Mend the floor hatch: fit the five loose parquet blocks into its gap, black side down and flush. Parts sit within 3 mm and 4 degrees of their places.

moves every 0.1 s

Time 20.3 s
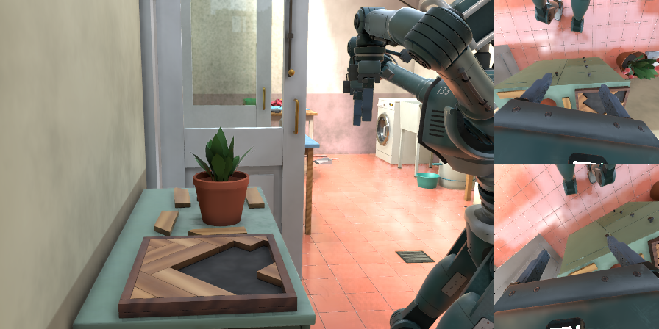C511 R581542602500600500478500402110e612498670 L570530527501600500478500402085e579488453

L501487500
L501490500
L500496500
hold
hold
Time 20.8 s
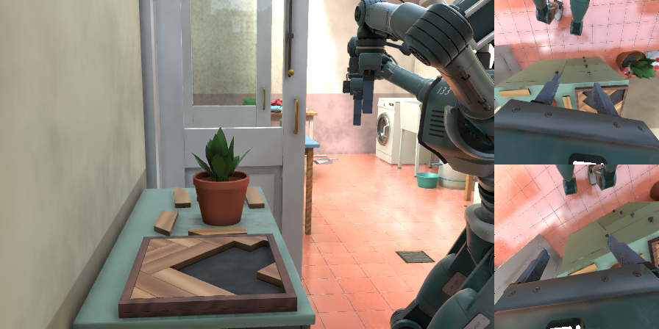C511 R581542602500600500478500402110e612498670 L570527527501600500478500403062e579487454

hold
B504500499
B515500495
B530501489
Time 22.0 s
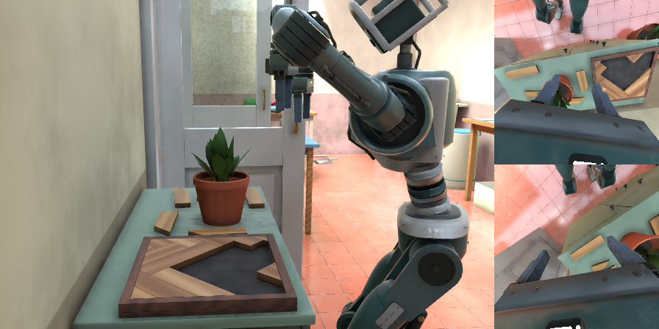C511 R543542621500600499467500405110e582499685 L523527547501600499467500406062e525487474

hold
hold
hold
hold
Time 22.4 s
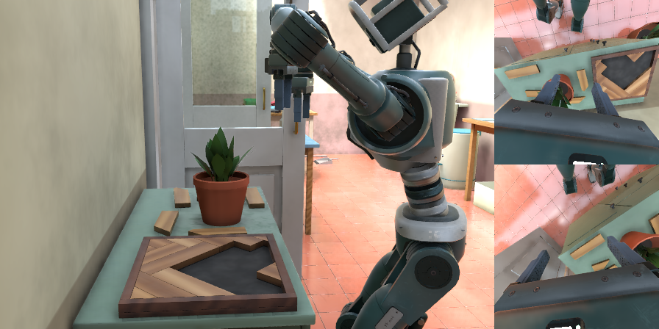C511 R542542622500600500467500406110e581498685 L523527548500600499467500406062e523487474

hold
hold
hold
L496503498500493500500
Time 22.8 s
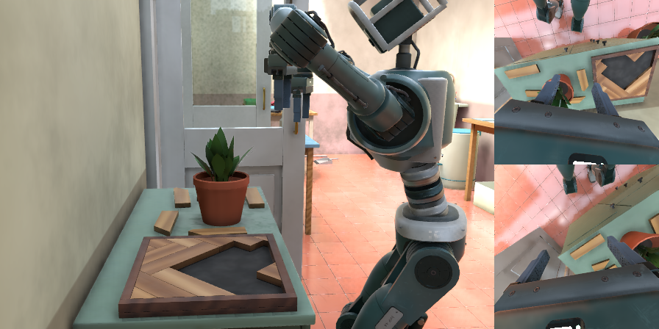C511 R542542622500600500467500406110e581498685 L522527548500600499468500405062e523487474

L491507495500486500500
L487511492500478501500
L484514489500472502500
L482515488500470501500e505506488
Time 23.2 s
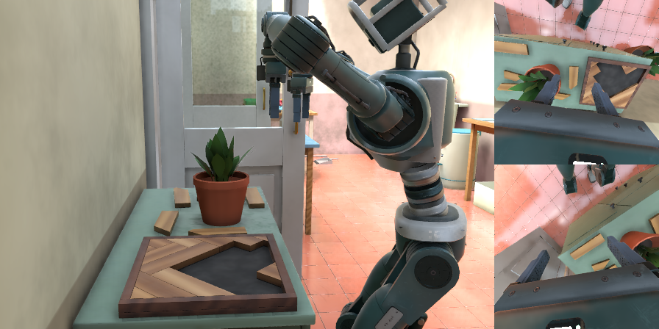C511 R542542622500600500467500406110e581498685 L516532544499600499504499400062e523490471

L481515488500469501500e505505489
L482515489500468502500e504506491
L482515488500469502500e503507492
L482514488500469501500e502506493
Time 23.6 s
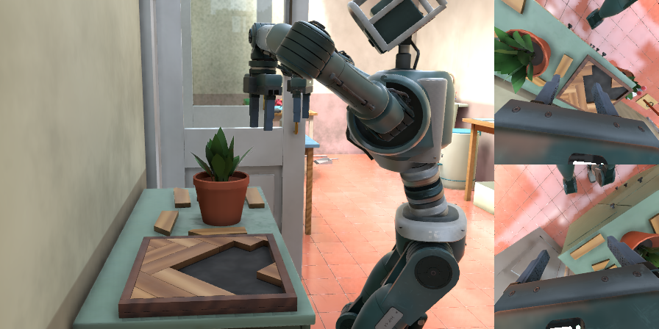C511 R542542622500600500467500406110e581499685 L508539539498600498550500413062e525493467

L482515488500469501500
L482515488499469501500
L482515488499469501500
L482515488499469501500
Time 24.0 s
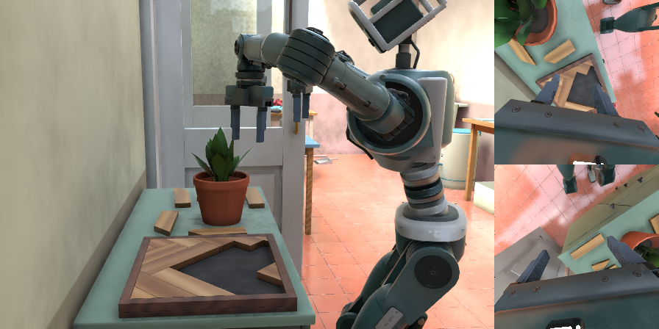C511 R542542622500600500467500406110e581498685 L500546534498600496585500447062e525496465

L482515488499469501500e500502499
L483515488499469500500e500501500
L483515489499469500500
L483515489499469500500
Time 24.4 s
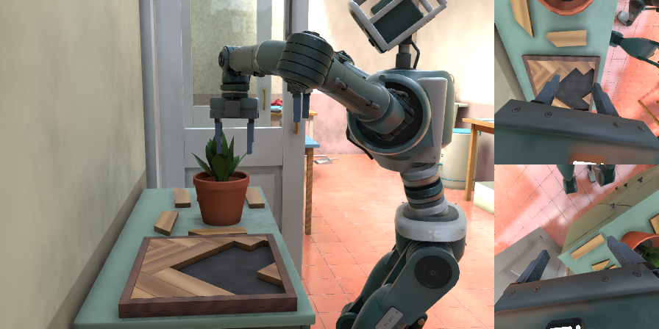C511 R542542622500600500467500406110e581499685 L492553528500600493600499492062e525497464

L483515489498469501500
L483515491498469500500
L483515494499469500500e495500506
L483515496499469500500e493504506
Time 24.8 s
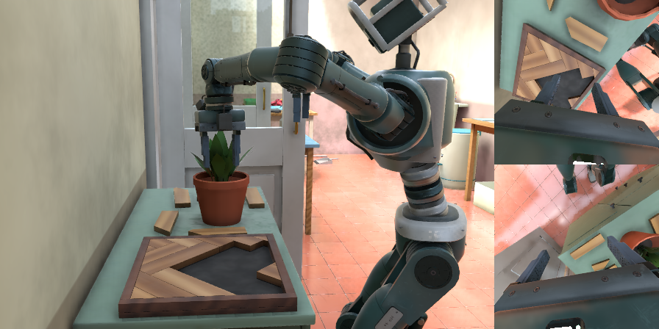C511 R542542622500600500467500406110e581499685 L484559525504600492592500539062e523499466

L484514499499469500500e490509507
L484515501499468499500e490506509
L484515504499469499500
L485515507499469499500
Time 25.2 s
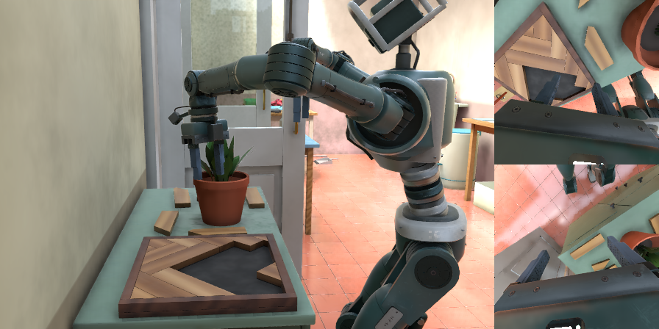C511 R542542622500600500467500406110e581499685 L477566526509599493563500578062e518501470

L485515509499469499500
L484515511500469500500
L484515513500469500500e488510513
L485515514500469499500
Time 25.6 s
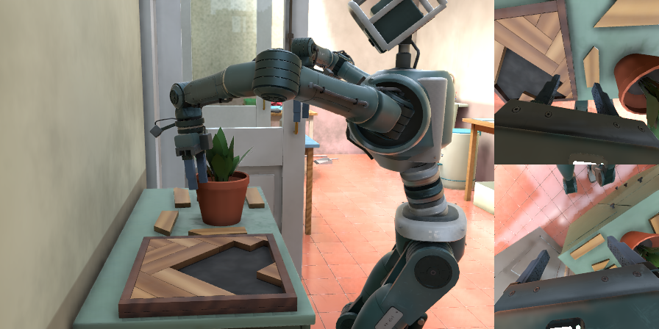C511 R542542622500600500467500406110e581498685 L470573531513599497520500598062e513504476

L485515515500469499500
L485515515500469499500
L485515515501469499500
L484515515501469499500
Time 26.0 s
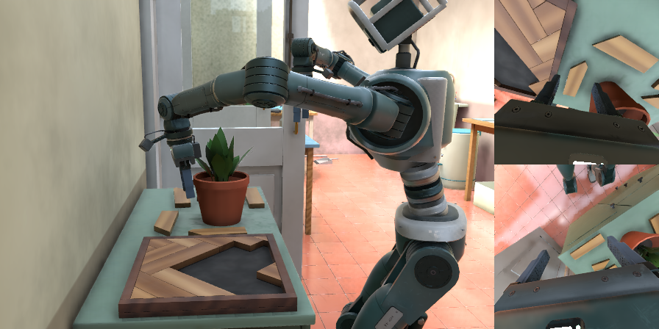C511 R542542622500600500467500406110e581498685 L464580538515599505472500596062e509507483

L484514516501469499500
L484514516501468499500
L483515515501468499500
L483515515501469499500
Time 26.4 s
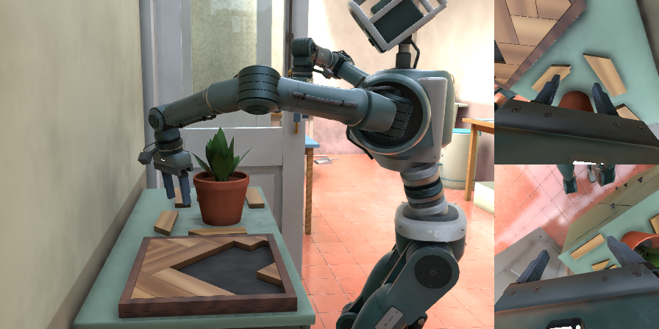C511 R542542622500600500467500406110e581498686 L457586544513598511434500575062e505511490

L483515515501469499500
L483515515501469500500e495505516
L483515515501469500500
L483514515502469500500
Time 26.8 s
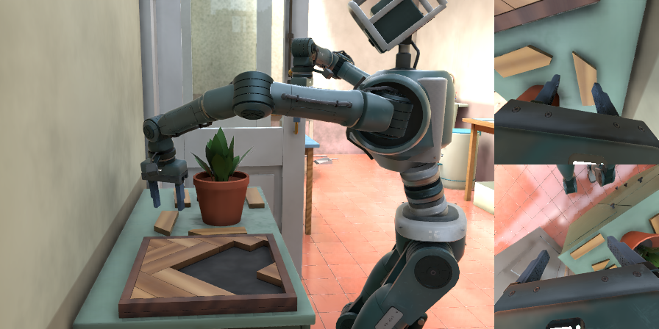C511 R542542622500600500467500406110e581498685 L449593552506598518405500531062e503514497

L484514514502470500500
L487511511501476500500
L491508508501483500500e498509506
L495504504501491500500e499508501
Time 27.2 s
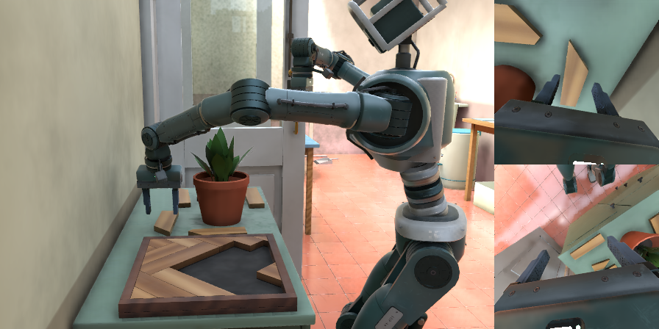C511 R542542622500600500467500406110e581498685 L444598556500598521400500499062e501518502

hold
hold
hold
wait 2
L501506504
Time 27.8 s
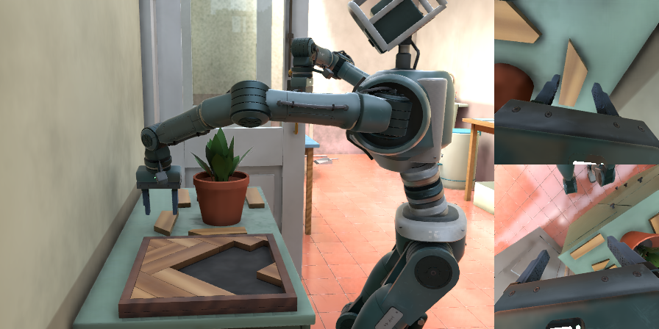C511 R542542622500600500467500406110e581499685 L444598556500598521400500498062e501519502

L502511508499501500500
L502514508
L501515505
L500514503
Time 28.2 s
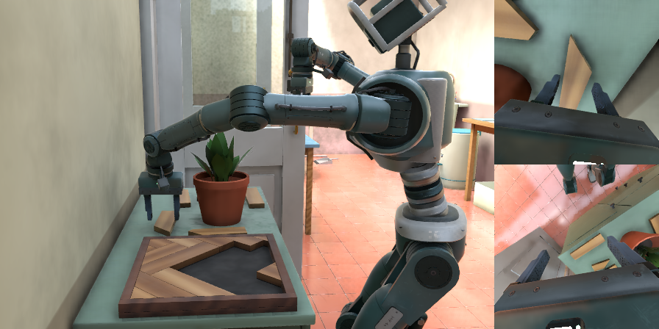C511 R542542622500600500467500406110e581499685 L444603559500598520400500499062e500522505

L500513503
L500507502
hold
L500500500
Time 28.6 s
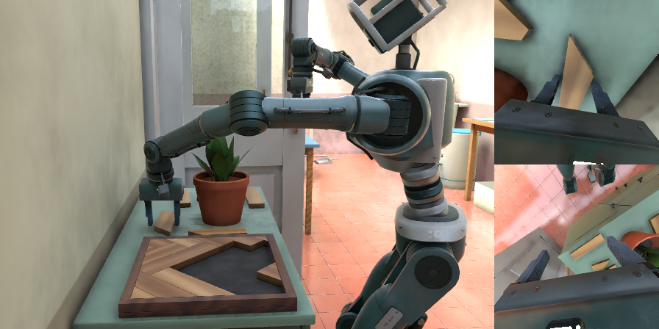C511 R542542622500600500467500406110e581499685 L444607560500598520400500499062e500524507

L500500500500500500460
L500500500500500500460
L500500500500500500460
L500500500500500500460
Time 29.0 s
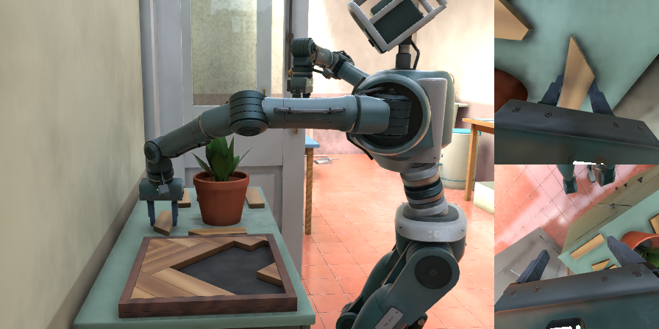C511 R542542622500600500467500406110e581499685 L444607560500598520400500499048e500525507

L500500500500500500490
L500500500500500500490
L500500500500500500490
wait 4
L500489500
L500478498
L497470486
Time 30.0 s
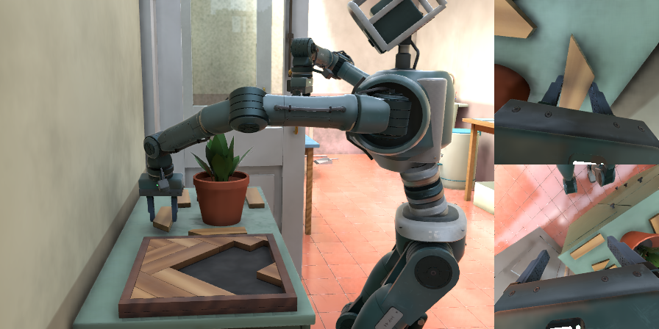C511 R542542622500600500467500406110e581499685 L444602560500598520400500499048e500522506

L497469472
L501476460501497500500
L507487453501494500500
L516495452501491500500e517496449
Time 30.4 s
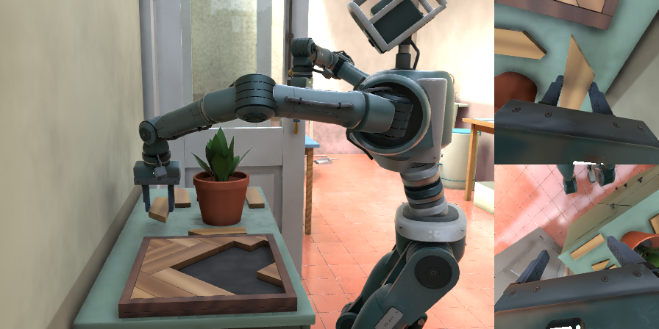C511 R542542622500600500467500406110e581499685 L445592543498598521400500494048e504515490

L524499453500489500500
L527501455501488500500
L528502456501488499500e530505452
L529502456501488499500e533511454
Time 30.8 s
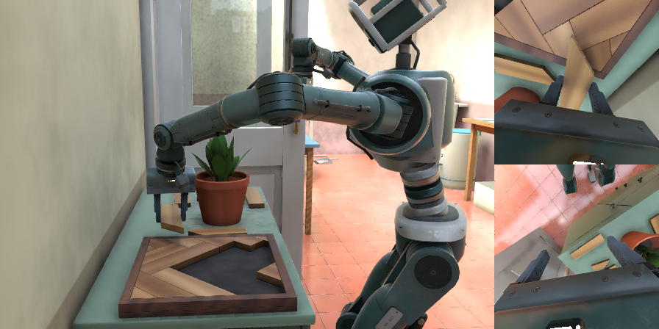C511 R542542622500600499467500406110e581499685 L455592525495598521402499479048e516515467

L528502456501487500500
L528502455501487500500
L528502455500488499500
L528502455500488500500
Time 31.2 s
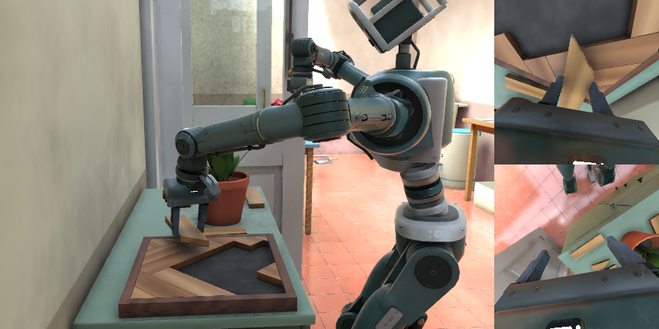C511 R542542622500600499467500406110e581499685 L468593503490597521409500458048e534521450

L529503455501487500500
L529502455501487500500
L528502456500488500500
L528502456500488500500
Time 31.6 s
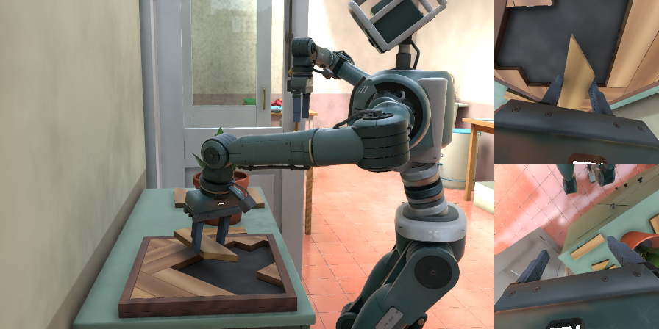C511 R542542622500600499467500406110e581499685 L481593483485597520419500441048e556531439

L529502455501487500500
L528502455501487500500
L527503458500488500500
L520506469500492500500
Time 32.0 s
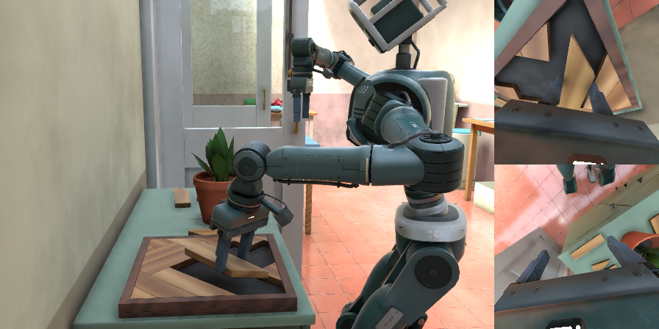C511 R542542622500600500467500406110e581499685 L493594464481597517432500426048e577538437

L512509481500495500500
L505506491
hold
hold
hold
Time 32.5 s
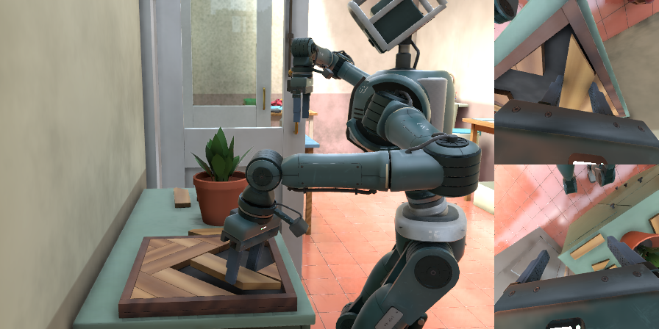C511 R542542622500600500467500406110e581498685 L496597458480597516436500424048e581539437

L498500500
L496501500
L495501500
L495501500500501500500
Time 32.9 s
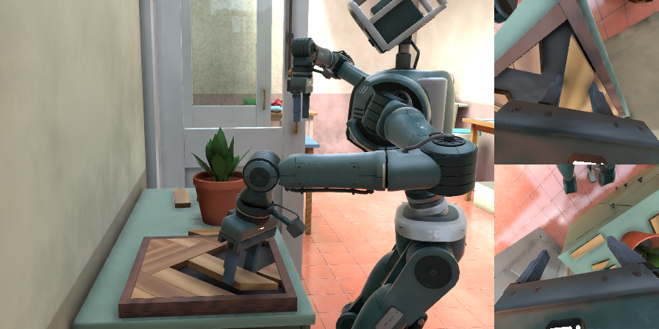C511 R542542622500600500467500406110e581498685 L495597458480597516435500424048e580539437

L497502500
L499504501e497504501
L500504501
L500503500499500499500
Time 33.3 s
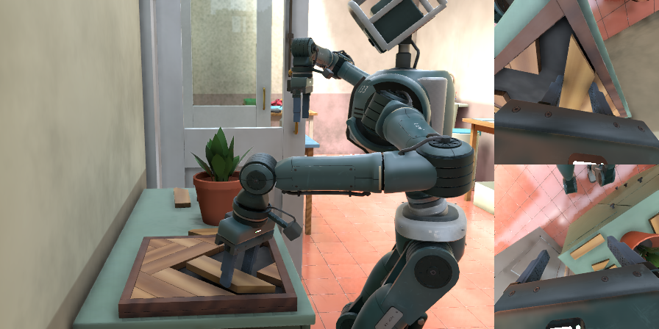C511 R542542622500600500467500406110e581498685 L494599459481597516435500424048e579540437

L500502500
L500501500499500499500
L500501500499500499500
L500501500499500499500
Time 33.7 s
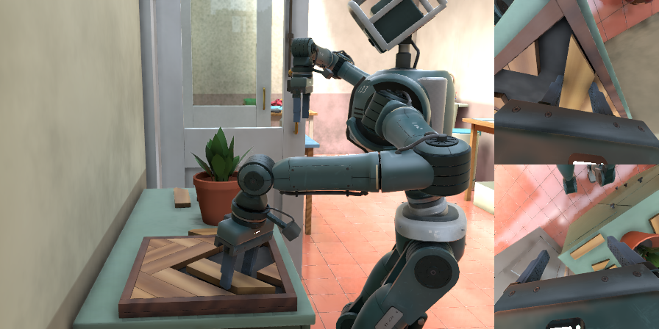C511 R542542622500600500467500406110e581498685 L494599459482597515435500424048e577539437

L500501500499500498500
L500501500499500498500
L499501499499500499500
L499502498
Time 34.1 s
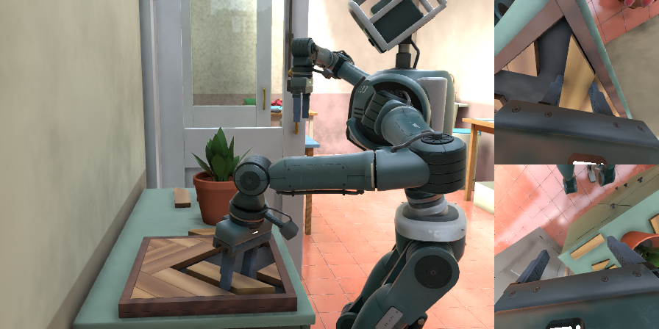C511 R542542622500600500467500406110e581498686 L494600458485598513435500424048e576538437

hold
hold
hold
L500500500500500500510
hold
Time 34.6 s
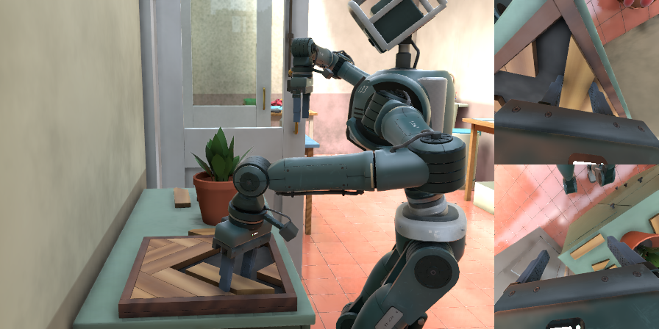C511 R542542622500600500467500406110e581498686 L494601458485598513435500424049e576538437

hold
hold
L500495500500500500503
L500484501
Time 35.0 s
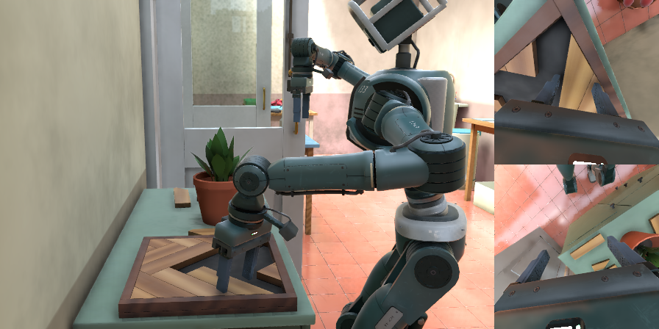C511 R542542622500600500467500406110e581498686 L494600458485598513435500424061e576538437

L498480509501506501500
L493486525502519502500
L488493537502528502500e477497501
L487499541503530502500
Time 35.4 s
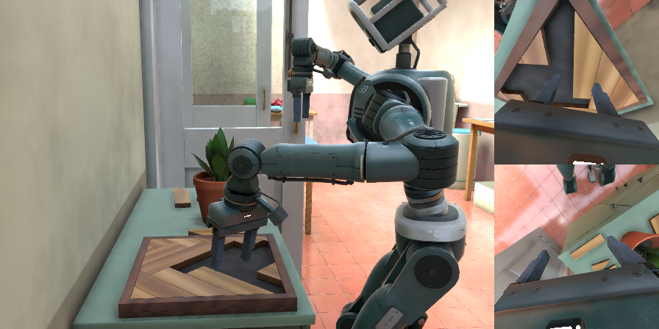C511 R542542622500600500467500406110e581498685 L491593468487597519418500443061e571537437

L488502541504531502500
L489503541504531502500
L489502541504531501500
L489501540505531501500
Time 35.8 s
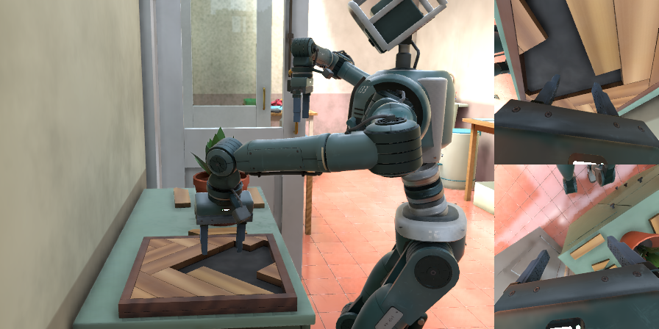C511 R542542622500600500467500406110e581498685 L486595486496596529401500487061e556531439

L489502540505531500500
L490502540504531500500
L490502540504531499500
L490502539504531498500
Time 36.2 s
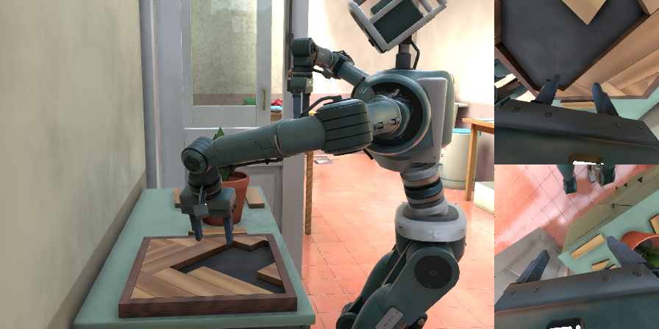C511 R542542622500600500467500406110e581498685 L482596504513593533406501534061e537524448

L490502539504531498500
L490502538504531498500
L490502538504531498500
L490502538503531497500
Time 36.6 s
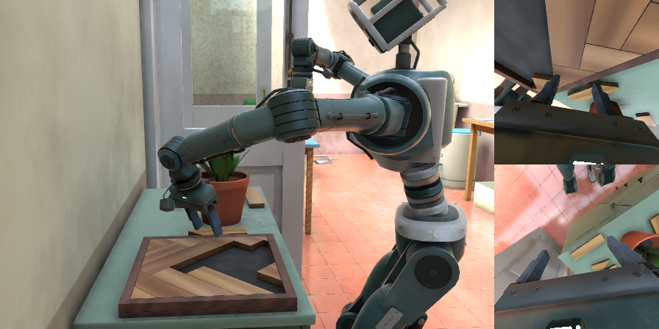C511 R542542622500600500467500406110e581498685 L477597521532590528433500574061e518522464

L490501537502531497500
L490502536502531497500
L491502532502528497500
L493501525501521497500
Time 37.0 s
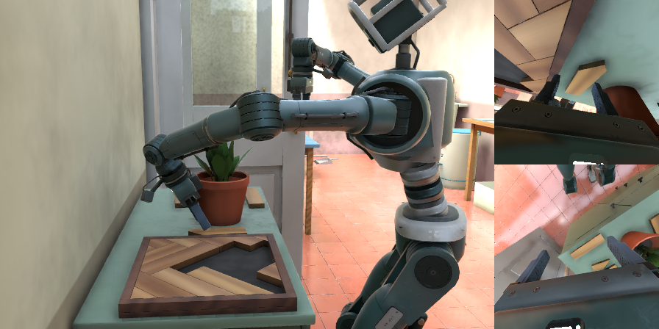C511 R542542622500600500467500406110e581498685 L473598537547587513473500596061e505524487

L496501515500513498500
L498500506500506500500
hold
L500500500
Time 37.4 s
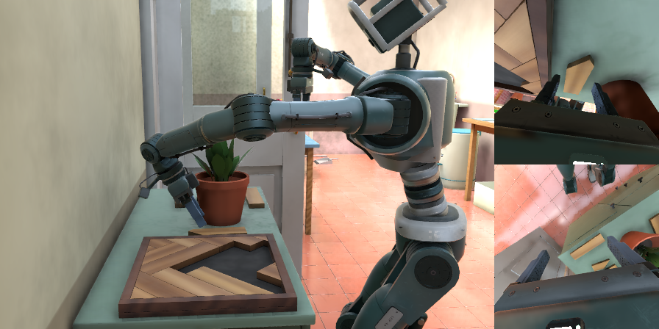C511 R542542622500600500467500406110e581498685 L472598541549587507486500599061e502526494

hold
L500503500500500500493
L501508500
L502513502500499500500
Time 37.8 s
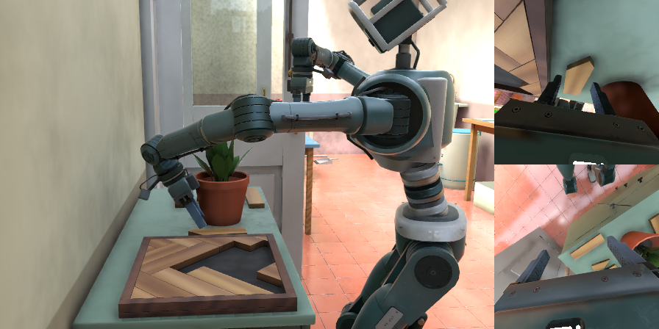C511 R542542622500600500467500406110e581498685 L472600541549587507485500599054e502527494

L504514502
L505513502
L505512501
L504509501
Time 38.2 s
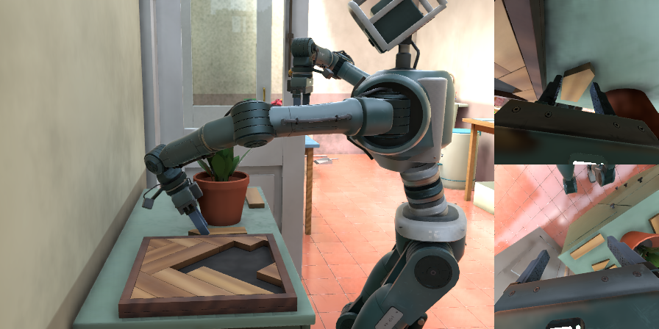C511 R542542622500600500467500406110e581498685 L474605542549587508485500599054e502529495

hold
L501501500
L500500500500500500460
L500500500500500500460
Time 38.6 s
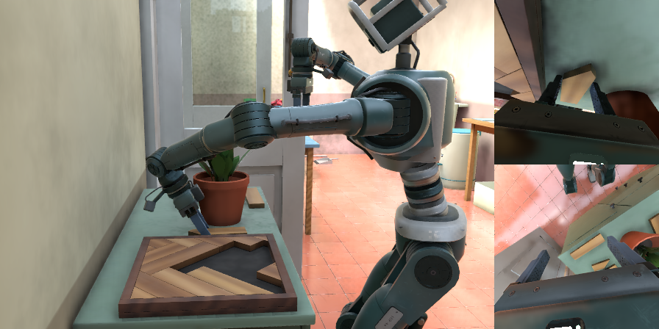C511 R542542622500600500467500406110e581498685 L475606542549587508485500599052e502530494

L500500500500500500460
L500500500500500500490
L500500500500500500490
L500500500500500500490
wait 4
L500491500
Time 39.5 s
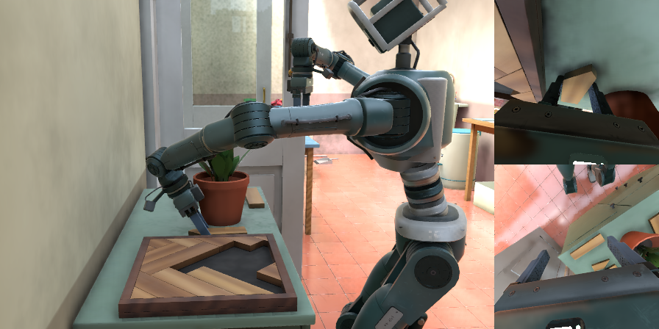C511 R542542622500600500467500406110e581498685 L475606542549587507485500599048e502530494

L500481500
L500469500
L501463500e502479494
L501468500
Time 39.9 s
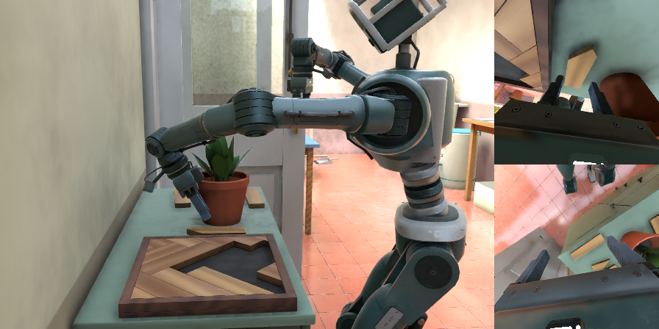C511 R542542622500600500467500406110e581498685 L475592542549587508485500599047e503523492

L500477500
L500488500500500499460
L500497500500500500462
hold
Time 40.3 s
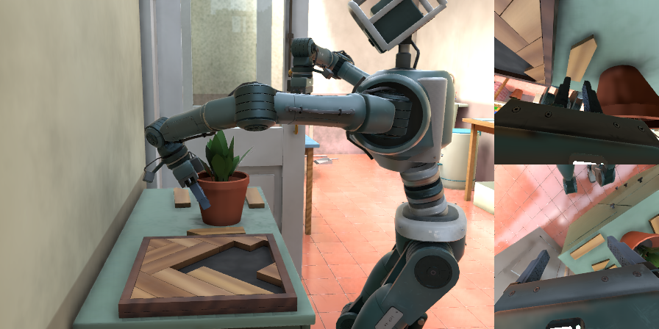C511 R542542622500600500467500406110e581498685 L475588542549587507485500599019e504520491

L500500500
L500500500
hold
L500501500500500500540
